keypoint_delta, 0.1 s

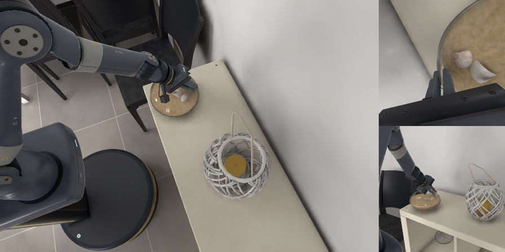R -19 687 433, 65 75 11, -74 66 -12, 8. Camera 765, -5 93 37, 100 5 0

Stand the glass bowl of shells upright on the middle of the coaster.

R499500499491508498502497500
